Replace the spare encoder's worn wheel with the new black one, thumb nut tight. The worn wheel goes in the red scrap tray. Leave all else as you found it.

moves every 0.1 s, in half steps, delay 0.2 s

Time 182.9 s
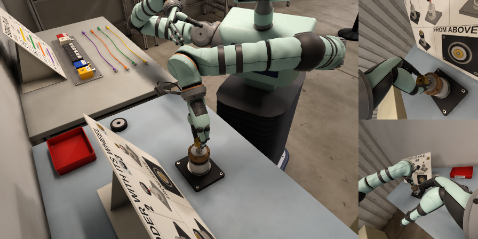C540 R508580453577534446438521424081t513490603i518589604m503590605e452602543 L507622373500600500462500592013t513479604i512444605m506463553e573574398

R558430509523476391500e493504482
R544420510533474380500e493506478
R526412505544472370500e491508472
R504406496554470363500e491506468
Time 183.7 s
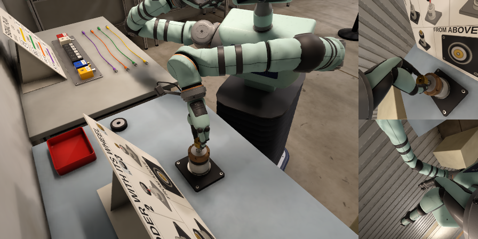C540 R518544452536422450573557464081t513490603i518589604m503590605e449601534 L506622373500600500462500592013t512479604i512444605m506463553e573574398

R431494429581466348500e495494468
R433522423581470350500e497490468
R441548427578478352500e497488472
R451570434574488359500e499484474
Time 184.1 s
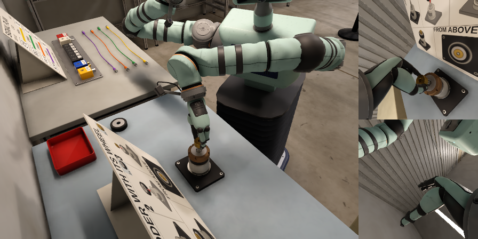C540 R501541436479462410592460496081t513490603i518589604m503590605e448600528 L506622373500600500462500592013t512479604i512444605m506463553e573574398

R461586444572498365500e501480472
R472596457569508375500e501480472
R481602475563518389500e501482478
R488600491560526401500
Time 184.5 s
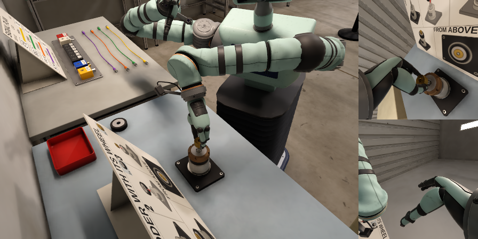C540 R491560422488538408514409460081t513490603i518589604m503590605e448596522 L507622373500600500462500592013t512479604i512444605m506463553e573574398

R492592504556532415500
R497584514551536432500
R499572520546536446500
R501558524540534456500e505488480
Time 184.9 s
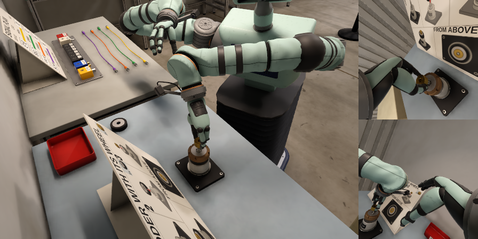C540 R488586421516576436442455432081t513490603i518589604m503590605e449591517 L507622373500600500462500592013t512479604i512444605m506463553e573574398

R501546524535530466500e501494480
R501536522529526477500e503490484
R501524520521522485500e503488488
R503516516516516489500e500498490
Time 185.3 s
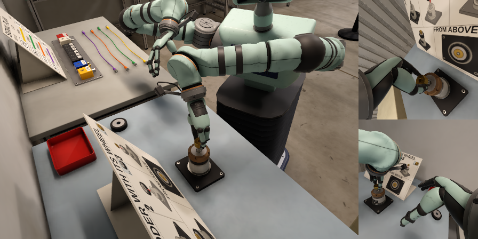C540 R488597426525584451421489440081t513490603i518589604m503590605e449589515 L506622373500600500462500592013t512479604i512444605m506463553e573574398

R502506510510508494500e502498492
R502502506e500504494
R502498502
hold
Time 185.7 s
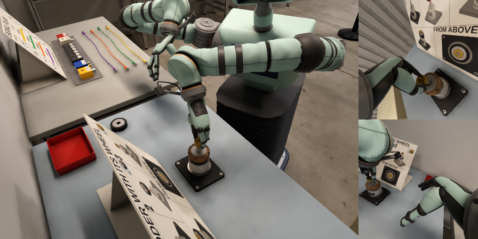C540 R488601429526586457415500448081t513490603i518589604m503590605e450587514 L507622373500600500462500592013t512479604i512444605m506463553e573574398

hold
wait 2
R504496500
R506494502
R506492502
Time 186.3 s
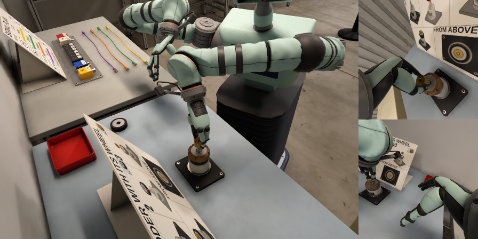C540 R488601429526587457415500448081t513490603i518589604m503590605e450587513 L506622373500600500462500592013t512479604i512444605m506463553e573574398

hold
hold
hold
R507502482t500505501i500495501m500495500 L515492487500502500500
R512506461 L529486471500504500500
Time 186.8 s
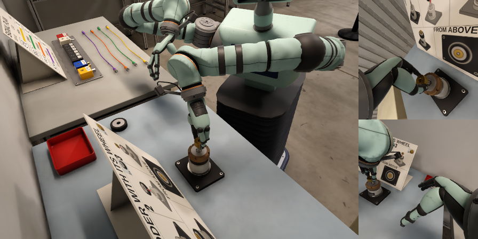C540 R488601429526587457415500448081t513490603i518589604m503590605e450587513 L507622373500600500462500592013t512479604i512444605m506463553e573574398

R519510435498502500500i500496501m500495500 L544486452500506500500t501485496i502514497
R522516417t500505501i500497501m500499500 L555488440500508500500
R524520409t500501500i500499500m500499500 L561492433500508500500
R526524407496502500500 L563494431500508500500
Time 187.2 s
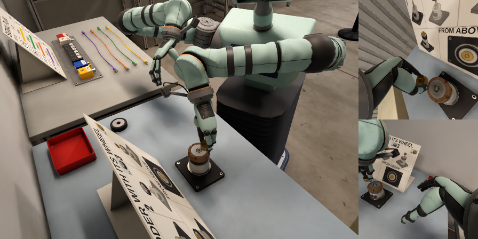C540 R490603421526586457415500448078t513494604i518584605m503585605e450588503 L512620367500600500464500593013t512479604i512444605m506463553e579574394

R528528409 L563496431500508498500
R530530411496500498500 L563496433500508500500t501487496i502513496
R532536414494500498500 L561496433500508500500
R535542420 L559496437500508500500t501488497
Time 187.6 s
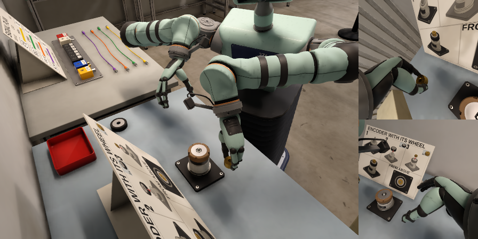C540 R495609400526586456414500449076t513496604i518583605m504584605e455593484 L525620351500600500471500596013t512479604i512444606m506463553e593576385

R531548433496502500500 L548496450498506500500t501486496i502514496
R528554445 L534496464498506500500t502485496
R522552461496502498500 L521496479
R517546473 L510494492
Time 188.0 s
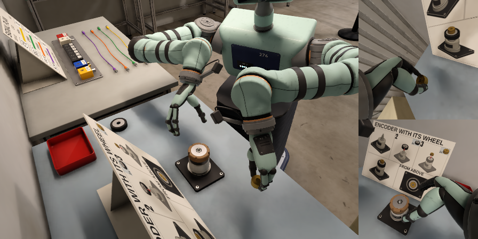C540 R502618382527585455414500449076t513495604i518583605m504584605e463600469 L537620337500600500476500597013t512479604i512444606m506463553e605579380

R511536483
R508524490 L500496502
R506512496
R504502500
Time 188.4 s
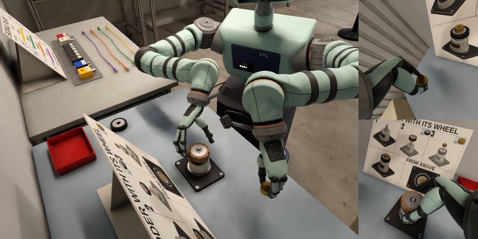C540 R506629374527584454413500450076t513495604i518583605m504584605e468607463 L540619334500600500478500597013t513479604i512444606m506463553e608580379

hold
R500496502
hold
hold
L502496504
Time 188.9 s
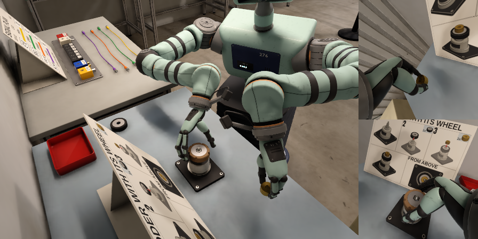C540 R507631373527584453413500450076t513495604i518583605m504584605e468608462 L540620334500600500478500597013t513479604i512444606m506463553e607580379

hold
R500496504
R498496506
hold
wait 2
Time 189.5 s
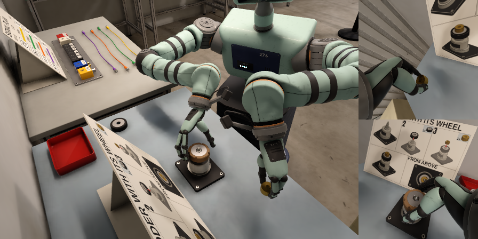C540 R506631374527584453413500450076t513495604i518583605m504584605e468608463 L540620334500600500478500597013t513479604i512444606m506463553e608580379

Rt500506500i500495500m500494500
Rt500512500i500489500m500489500
Rt500512500i500489500m500488500
Ri500494500
Ri500498500m499500500
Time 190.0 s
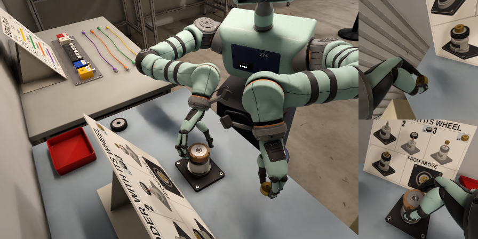C540 R506631374527584453413500450060t513503605i518575605m504576605e468608463 L540620334500600500478500597013t513479604i512444606m506463553e608580379

Rt500511500i500494500m500498500
Rt501519499i500488500m500495500
Rt501519499
R500490502t501521497i499485499m500491499
R500476502
R500466504
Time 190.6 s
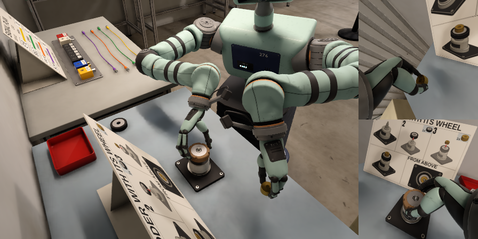C540 R506631374527584453413500450053t513508605i518573606m503574606e468608463 L540620334500600500478500597013t513479604i512444606m506463553e608580379

R500464504
R494462508498502500500
R485460519498508500500
R468470535500514500500
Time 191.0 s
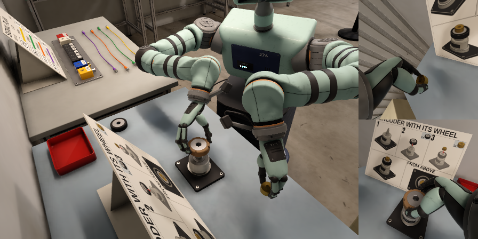C540 R506625374527584453413500450053t513508605i517573605m503574605e468605462 L540620334500600500478500597013t513479604i512444606m506463553e608580379

R446492556500518500500
R431506569500520500500
R429510571500520500500
R429512571502518500500
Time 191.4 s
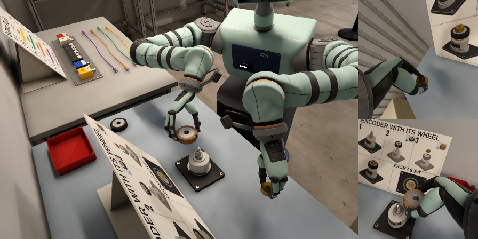C540 R497621383522584449408500460053t513508605i517573605m503574605e463601468 L540620334500600500478500597013t513479604i512444606m506463553e608580379

R429512569502520500500
R425512565502520500500
R421512560502520500500
R416512552500522500500
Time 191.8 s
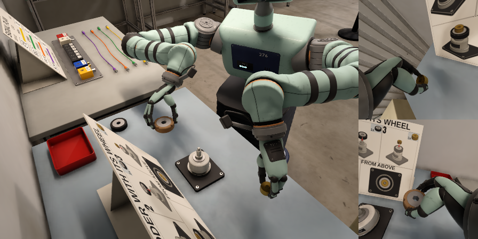C540 R480624398514583447403500474053t513508605i517573605m503574605e454601484 L540620334500600500478500597013t513479604i512444606m506463553e608580379

R412514542500522502500
R407514530502522502500
R407514518502522500500
R406512506500522500500
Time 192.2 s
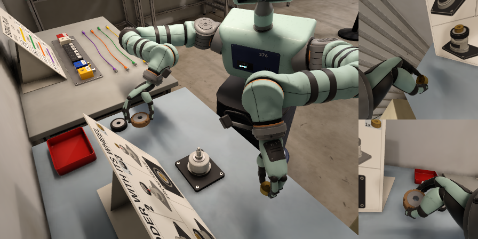C540 R461628408505584445400500490053t513508605i517573605m503574605e449602499 L540619334500600500478500597013t513479604i512444606m506463553e608580379

R404510496500522502500
R405512488500520502500
R409510480500520502500
R409510476498520502500
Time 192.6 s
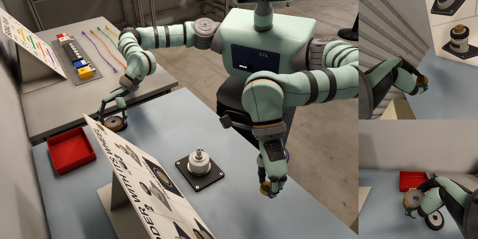C540 R438631408497584446400500506053t513508605i517573605m503574605e448604503 L540620334500600500478500597013t513479604i512444606m506463553e608580379

R409510474498520502500 Lt500485496
R415510474498518502500
R421508475498516502500
R439504483500514502500
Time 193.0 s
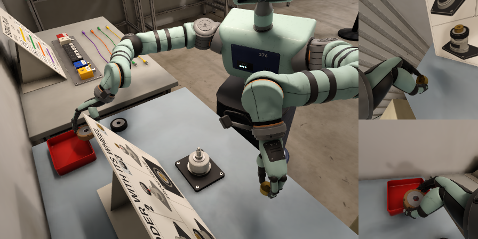C540 R417635402489584447402500521053t513508605i517573605m503574605e449608497 L540620334500600500478500597013t512479604i512444606m506463553e608580379

R464500490500510502500
R484498495
R496496498498502502500
R500494500
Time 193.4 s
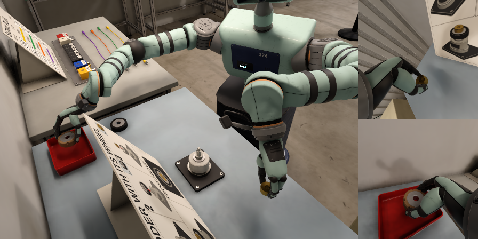C540 R405637399484584449405500530053t513508605i517573605m503574605e452609488 L540620334500600500478500597013t512479604i512444606m506463553e608580379

hold
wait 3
R504496502
R504496500
hold
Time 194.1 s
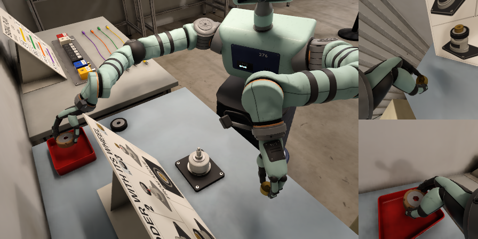C540 R404636398483584448405500530053t513508605i517573605m503574605e452609487 L540620334500600500478500597013t512479604i512444606m506463553e608580379

R504494502
hold
hold
R504514502
R504534500 Lt502485496
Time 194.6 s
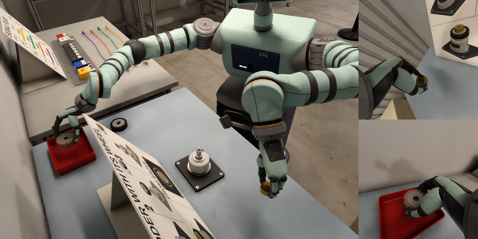C540 R404636398483584448405500530053t513508605i517573605m503574605e452609487 L540620334500600500478500597013t512479604i512444606m506463553e608580379

R502540500t500520498m502492499
R502536502
R502526504
R504516504
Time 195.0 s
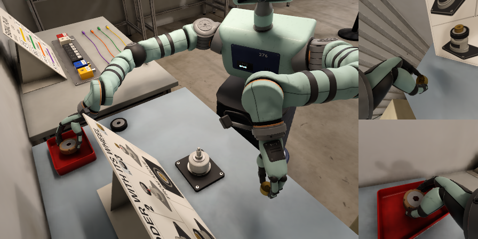C540 R404644398483584448405500530053t512508605i518573605m504574605e452612487 L540620334500600500478500597013t512479604i512444606m506463553e608580379

R504504502
hold
R502498502t502521497m500492499
hold
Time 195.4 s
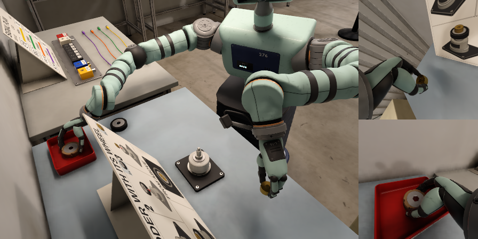C540 R404647398483584448405500530053t512507605i518572605m504573605e453615487 L540619334500600500478500597013t512479604i512444606m506463553e608580379

Rt502516498i499490499m500494499
Rt500505500i500497500m500498500
R502496502t500499500i500501500m500501500
R502494502t500499500i500501500m500502500
R502490502t500499500i500502500m500502500
R502468502t500498500i500502500m500503500
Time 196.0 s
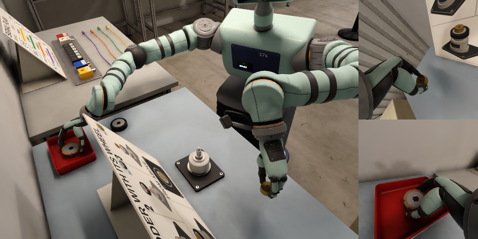C540 R404647398483584448405500530056t512505604i518574605m504574605e453615487 L540620334500600500478500597013t512479604i512444606m506463553e608580379

R504446506t500494500i500506500m500505500
R519442519502494500500t501491500i500508500m500507500e493472514
R538448534506490500500t501493500i500506500m499505500
R552470554506488498500
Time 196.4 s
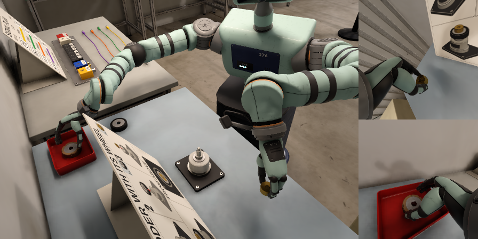C540 R405640399484584448404500530065t512501605i518578605m504579605e452612487 L540620334500600500478500597013t512479604i512444606m506463553e608580379

R565494565506488498500
R571502571508488498500
R573502573508488496500
R573502571508488496500
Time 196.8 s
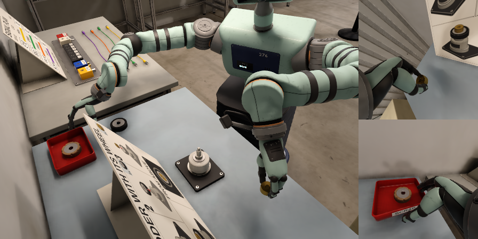C540 R417636411488586450402498521074t513496604i518583605m504582605e448608500 L540619334500600500478500597013t512479604i512444606m506463553e608580379

R573504569508488498500
R563504561508490498500
R550502550506492496500
R531502533
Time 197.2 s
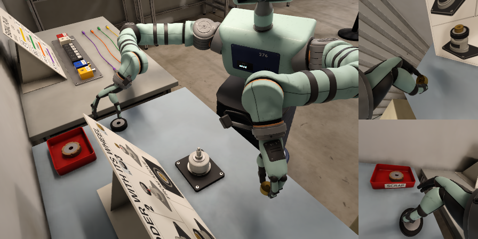C540 R433637426493588454401498512074t513496604i518583605m503582605e447604516 L540619334500600500478500597013t512479604i512444606m506463553e608580379

R517500517504498498500
R508498508
R506496504
hold
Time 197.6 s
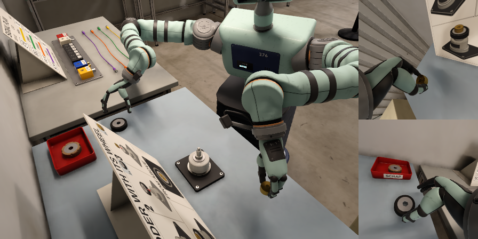C540 R438638432495590456400499509074t513496604i518583605m503582605e447601522 L540619334500600500478500597013t512479604i512444606m506463553e608580379

hold
hold
R504512494e498504490
R503526488
R503532484
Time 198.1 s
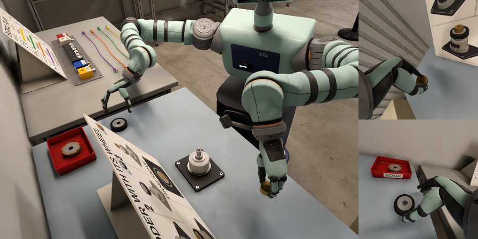C540 R439638432496590456400500509074t513496604i518583605m503582605e447601522 L540619334500600500478500597013t512479604i512444606m506463553e608580379

R501534482
R501528486
R502520490
R502510496
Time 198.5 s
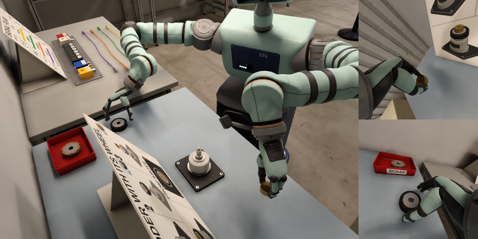C540 R439645429496590456400500510074t513496604i518583605m503582605e447605518 L540620334500600500478500597013t512479604i512444606m506463553e608580379

R502502500
hold
hold
hold
